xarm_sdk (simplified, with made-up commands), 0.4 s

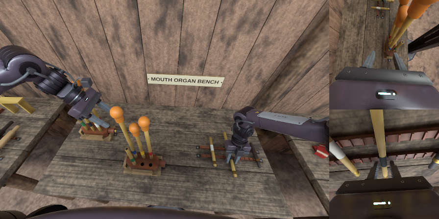R 406 -332 23, -37 0 -93, -1 -100 0, 33. L 421 248 322, -3 -59 -81, -100 4 1, 52. Base. Camera 133 6 732, 65 5 -76, 8 -100 0
right.set_servo_cartesian([406.3, -332.1, 23.5, 179.7, 21.9, -0.6])
right.set_gripper_position(253)
left.set_servo_cartesian([421.3, 248.4, 321.7, 179.3, -36.3, -91.9])
left.set_gripper_position(405)
base.move(0.0, 0.0, 0.0)

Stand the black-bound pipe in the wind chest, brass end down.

right.set_servo_cartesian([406.3, -332.1, 23.5, 179.7, 21.8, -0.5])
right.set_gripper_position(0)
left.set_servo_cartesian([421.5, 248.4, 321.7, 179.3, -36.3, -91.9])
